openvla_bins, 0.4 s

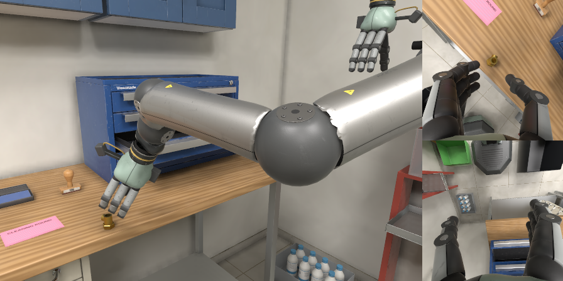R 442 -204 792, -1 97 25, -77 16 -62, 126, tips 0 -75 145, 23 74 147, 0 74 147, -23 74 147. L -220 142 704, -47 74 48, 16 -47 87, 47, tips 0 33 145, 23 -32 146, 0 -32 146, -23 -32 146. Camera 409, 1 -97 -25

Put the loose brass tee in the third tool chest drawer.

128 128 128 128 128 128 255 128 128 128 128 128 128 128 128 128 128 128 128 125 120 133 94 117 114 95 128 128 128 128 128 128 128 128 128 128 128 128
